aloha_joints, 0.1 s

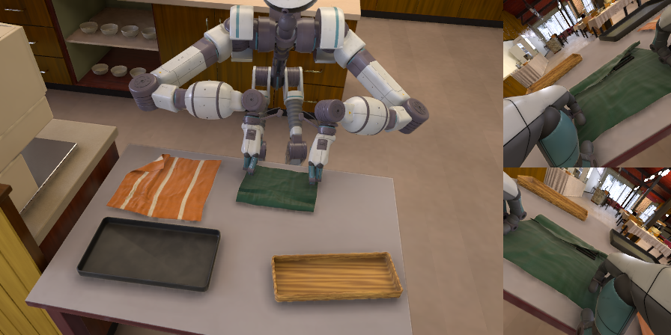R joints 107 50 -76 130 -141 94 -95, 670 -133 -1, 5 0 -100, 98 -19 5, 19, tips 24 31 132, 25 86 135, 9 54 93. L joints 90 43 -55 123 39 -87 53, 716 91 -1, 6 -1 -100, -98 19 -6, 19, tips 24 -31 132, 26 -86 135, 9 -54 93. Torso joints 268. Base. Camera 1760 -144 997, -74 0 -67, -1 100 2
[1.579, 0.746, -0.965, 2.147, 0.672, -1.512, 0.926, 0.16, 0.024, -0.031, 0.132, 0.026, -0.086, 0.135, 0.009, -0.054, 0.093, 1.862, 0.872, -1.330, 2.277, -2.459, 1.645, -1.653, 0.16, 0.024, 0.031, 0.132, 0.025, 0.086, 0.135, 0.009, 0.054, 0.093, 0.268, 0.000, 0.000, 0.000]

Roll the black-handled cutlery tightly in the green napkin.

[1.578, 0.748, -0.971, 2.143, 0.668, -1.503, 0.927, 0.14, 0.024, -0.033, 0.133, 0.026, -0.083, 0.135, 0.009, -0.054, 0.093, 1.860, 0.871, -1.333, 2.274, -2.464, 1.641, -1.654, 0.14, 0.024, 0.033, 0.133, 0.025, 0.083, 0.135, 0.009, 0.054, 0.093, 0.267, 0.000, 0.000, 0.000]
